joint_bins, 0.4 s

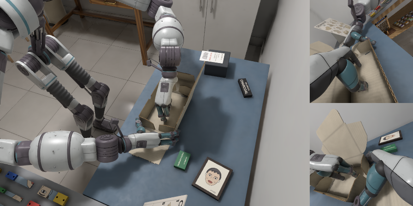R joints 51 60 -42 101 112 -26 17, 697 -220 29, -4 88 -47, 100 2 -6, 119, tips 21 -34 141, 30 149 140, 6 146 145. L joints 88 24 -73 95 68 -58 -20, 702 -132 23, 12 1 -99, -14 99 -1, 40, tips 21 -17 153, 22 -99 155, 8 -54 93. Torso joints 433. Base. Camera 973 -712 881, -31 55 -78, 91 40 -8

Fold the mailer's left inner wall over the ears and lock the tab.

128 128 128 127 128 128 128 255 128 128 128 128 128 128 128 128 128 127 128 128 126 128 129 126 86 128 129 129 128 128 128 128 128 128 128 128 128 128
